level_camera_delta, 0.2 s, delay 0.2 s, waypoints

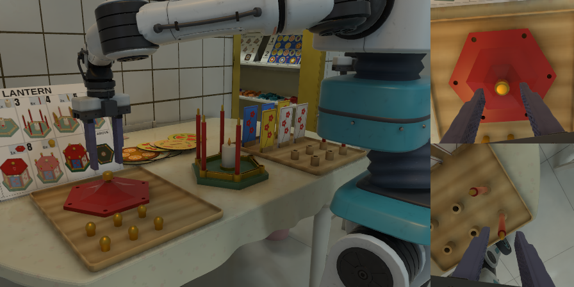R 468 205 1185, 0 100 0, 100 0 1, 40. L -271 289 814, 0 100 0, 70 0 72, 56. Base. Camera 391, 0 28 96, 100 -1 0

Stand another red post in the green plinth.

R500570500500500500500 L500500500501500500500 B500500500
